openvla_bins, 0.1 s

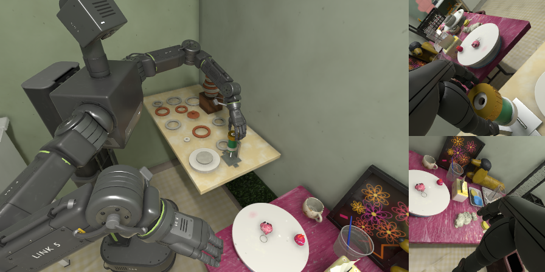R -25 214 406, -2 76 65, 100 5 -3, 81, tips 13 -10 103, 18 89 104, 3 90 105, -11 90 102, -24 88 86. L 137 -11 968, -2 76 65, -33 -62 71, 65, tips 13 0 105, 18 -78 106, 4 -78 105, -11 -77 102, -23 -79 90. Base. Camera 1574, 2 -76 -65

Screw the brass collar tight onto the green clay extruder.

128 128 128 128 128 128 255 128 128 128 128 128 128 128 128 128 128 128 128 128 128 128 128 117 118 128 129 127 205 128 128 128 128 128 128 128 128 128 128 128 128 128 128 128 128 128 128
